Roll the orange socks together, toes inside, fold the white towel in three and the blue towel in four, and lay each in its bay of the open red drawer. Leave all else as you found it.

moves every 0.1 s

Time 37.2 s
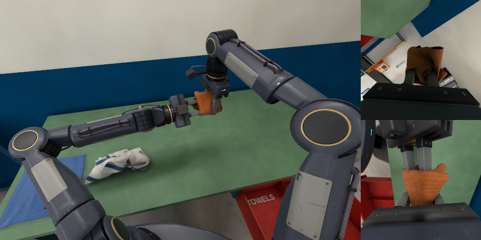C546 R529599361500600500466500594046e565551293 L525593359594499534474434570028e396594312

R501500498500499500497
hold
R500499498500500500497
R500499498
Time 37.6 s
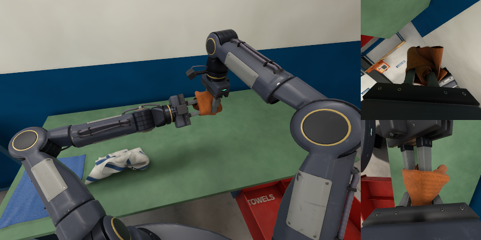C546 R529599362500600500466500594041e565551293 L525593359594499534474434570027e396594312

R500500498500500500497
hold
R500499497500499500497
hold
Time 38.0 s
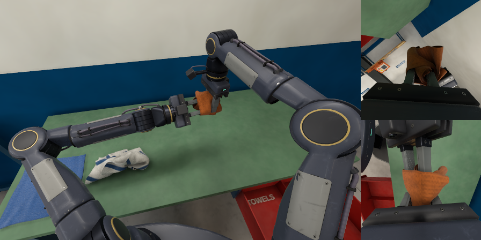C546 R529599361500600500466500594037e565551293 L525593359594499534474434570027e396594312

R500499498500500500497
hold
R500500498500499500497 L501499500
L501499500500499500497
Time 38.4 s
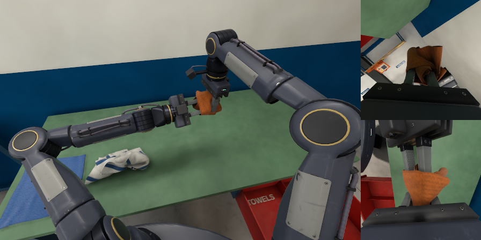C546 R529599362500600500466500594033e565551293 L525593359594499534474434570027e396594312

R500499497500500500497
hold
R499500497500499501497 L501499499
hold
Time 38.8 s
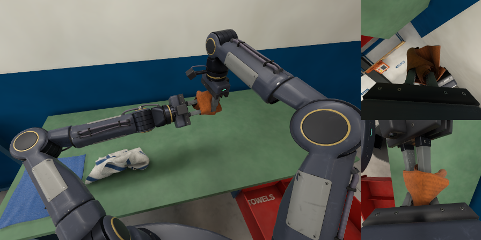C546 R529599361500600500466500594029e565551293 L524593359594499535474434570024e396595313

R500499498500499500497 L501499499500500500497
hold
R500499498500500500497
hold
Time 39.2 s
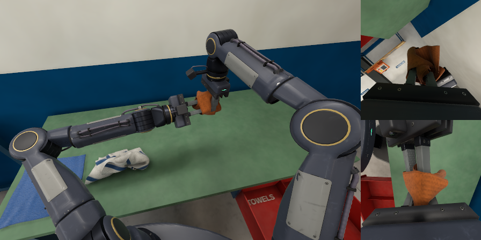C546 R529599362500600500466500594026e565551293 L524593359594499535474434570021e396595312

R500499498500500500497
hold
R499500497500499500497
hold
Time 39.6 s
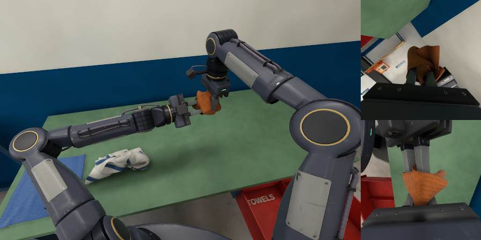C546 R529599362500600500466500594023e565551293 L524593359594499535474434570021e396595312

R500499497500499500497
hold
R500499497500500500497
hold
R499499498500500501497 L502499500500500500497
L502499500500500500509
